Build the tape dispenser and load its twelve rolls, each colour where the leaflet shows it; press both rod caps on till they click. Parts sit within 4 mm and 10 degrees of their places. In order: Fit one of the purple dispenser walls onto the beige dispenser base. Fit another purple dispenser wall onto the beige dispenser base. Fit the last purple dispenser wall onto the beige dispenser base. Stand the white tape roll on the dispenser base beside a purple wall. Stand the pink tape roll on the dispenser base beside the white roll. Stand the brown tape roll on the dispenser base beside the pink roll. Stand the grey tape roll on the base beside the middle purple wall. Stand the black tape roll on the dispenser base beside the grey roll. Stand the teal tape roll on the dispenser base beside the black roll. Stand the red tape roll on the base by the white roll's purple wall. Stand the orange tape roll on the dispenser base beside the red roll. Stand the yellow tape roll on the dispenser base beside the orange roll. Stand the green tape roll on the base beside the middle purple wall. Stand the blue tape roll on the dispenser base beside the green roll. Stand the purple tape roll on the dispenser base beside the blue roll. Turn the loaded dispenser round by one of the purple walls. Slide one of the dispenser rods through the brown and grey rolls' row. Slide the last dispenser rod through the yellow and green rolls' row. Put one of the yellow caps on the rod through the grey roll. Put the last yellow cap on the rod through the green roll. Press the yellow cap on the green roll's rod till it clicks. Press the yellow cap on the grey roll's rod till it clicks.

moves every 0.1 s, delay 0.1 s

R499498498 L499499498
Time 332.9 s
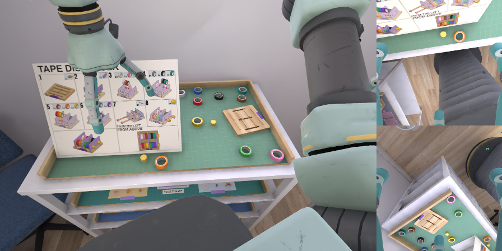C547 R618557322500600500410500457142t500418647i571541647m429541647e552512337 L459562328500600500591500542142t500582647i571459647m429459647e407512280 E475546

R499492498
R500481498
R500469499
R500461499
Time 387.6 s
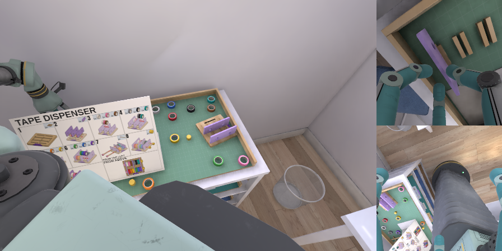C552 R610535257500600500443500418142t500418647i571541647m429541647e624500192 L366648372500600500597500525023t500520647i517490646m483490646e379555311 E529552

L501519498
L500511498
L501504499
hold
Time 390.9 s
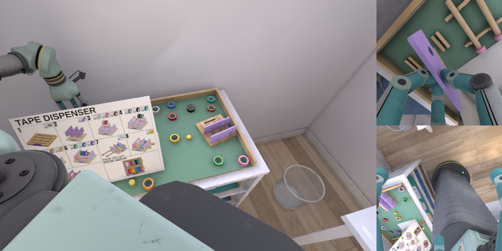C552 R610535257500600500443500418142t500418647i571541647m429541647e624500192 L394633374500600500600500501000t500510645i505494644m496494644e377552309 E529552

L562498504500515500500
L561498504500515500500
L562498505500515500500e520504528
L562498505501514500500e523502529
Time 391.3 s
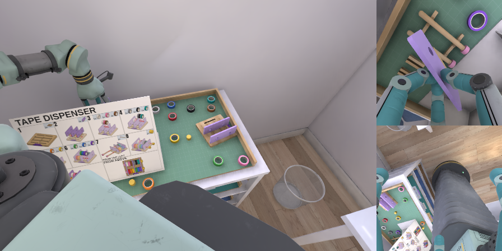C552 R610535257500600500443500418142t500418647i571541647m429541647e624500192 L417634376500600500598500482000t500510645i505494644m496494644e383554318 E529552

L562498505501514500500
L561498504500515500500
L561498504500515500500
L561498504500515500500
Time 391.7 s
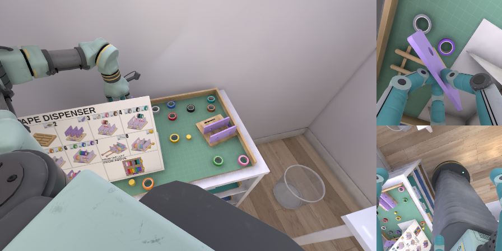C552 R610535257500600500443500418142t500418647i571541647m429541647e623499192 L439633379499600501593501463000t500510645i505494644m496494644e393555328 E529552

L561499504500515500500
L561498505500515500500
L561498505501515500500
L561498505501515499500
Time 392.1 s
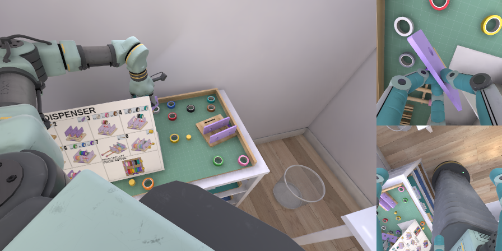C552 R610535257500600500443500418142t500418647i571541647m429541647e623499192 L462633381499600501584501446000t500510645i505494644m496494644e408556339 E529552

L561498504501515500500
L561498505500515500500
L561498505500515500500
L561499505500515500500
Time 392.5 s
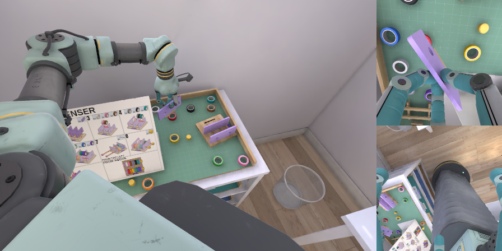C552 R610535257500600500443500418142t500418647i571541647m429541647e623500192 L485633383499600501572501431000t500510645i505494644m496494644e426557347 E529552

L560499504501515500500
L560499504501515500500
L560499504501514500500
L559501504501514500500
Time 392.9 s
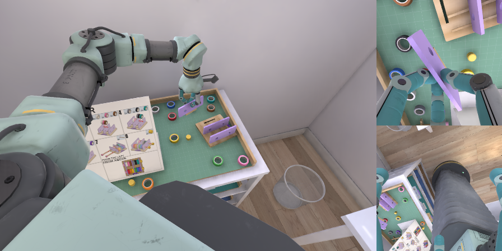C552 R610535257500600500443500418142t500418647i571541647m429541647e623500191 L508633385499600502557502418000t500510645i505494644m496494644e448558351 E529552

L554505504501513500500
L539516503500510499500
L523527501500506499500
L508532500
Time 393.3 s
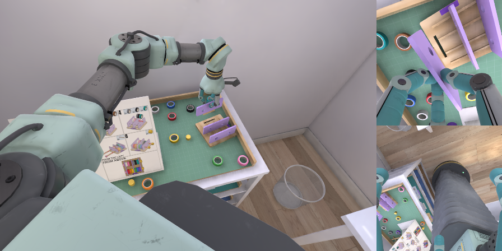C552 R610535257500600500443500418142t500418647i571541647m429541647e622500191 L524639386499600502546502411000t500510645i505494644m496494644e465562350 E529552

L501529500
L498518500
hold
hold
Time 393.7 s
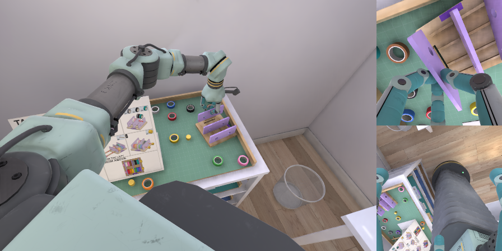C552 R610535257500600500443500418142t500418647i571541647m429541647e623500191 L525647386500600502545502411000t500510645i505494644m496494644e468567349 E529552

hold
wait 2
L497498499
L496498499
hold
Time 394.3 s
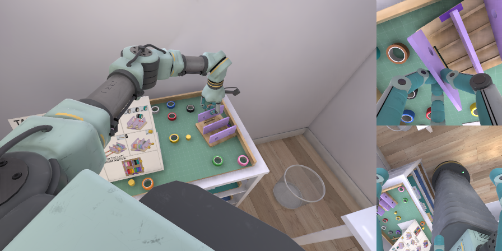C552 R610535257500600500443500418142t500418647i571541647m429541647e623500191 L525647386500600502545502411000t500510645i505494644m496494644e467567349 E529552

L498499499
hold
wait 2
L499502499500500501500
L499504498
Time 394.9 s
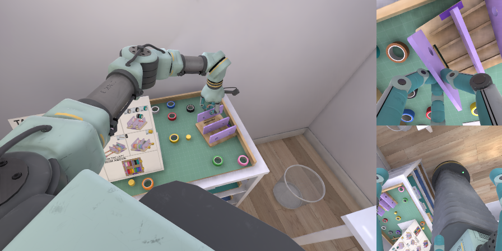C552 R610535257500600500443500418142t500418647i571541647m429541647e623500191 L524647386500600502545502411000t500510645i505494644m496494644e467567349 E529552

L499504498
hold
L499499499
hold
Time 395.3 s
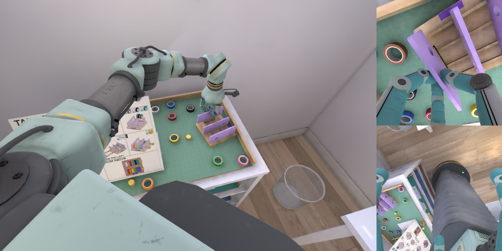C552 R610535257500600500443500418142t500418647i571541647m429541647e623500191 L525649386499600502545503411000t500510645i505494644m496494644e468568349 E529552

hold
L499499499
L499500499500500499500
L499502499
L498504499
L499506499
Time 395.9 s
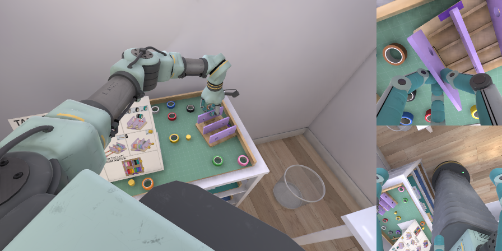C552 R610535257500600500443500418142t500418647i571541647m429541647e623500191 L525650386499600502545502411000t500510645i505494644m496494644e468569349 E529552

L499506499
L499507499
L498507499
hold
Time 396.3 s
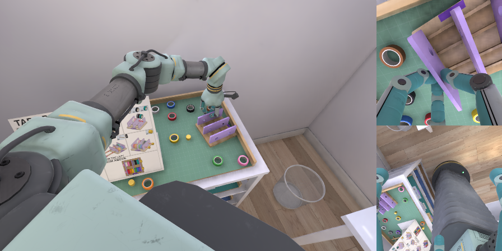C552 R610535257500600500443500418142t500418647i571541647m429541647e623500191 L525653386499600502545502411000t500510645i505494644m496494644e469571348 E529552

L499501499
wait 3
Lt500479487i477515481m523515480
Lt500501500i499500500m501500500
Lt500501500i501499500m499499500
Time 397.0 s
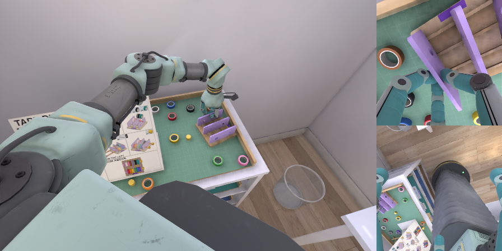C552 R610535257500600500443500418142t500418647i571541647m429541647e623500191 L525654386499600502545502411001t500510645i505494644m495494645e469571348 E529552

Lt500502500i502499500m498499500
Lt500502499i502499499m498499499
Lt500506500i506498500m493497500
Lt500508500i507498501m492498501
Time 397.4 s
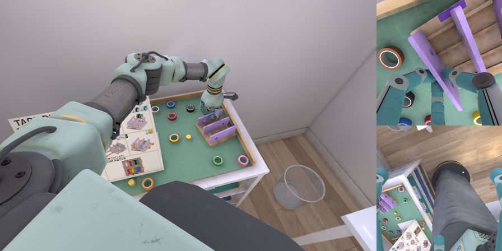C552 R610535257500600500443500418142t500418647i571541647m429541647e623500191 L525654386499600502545502411008t500514646i508492644m492492645e469571348 E529552

Lt500505501i507498502m493498502
Lm495499501
Li503499501
hold
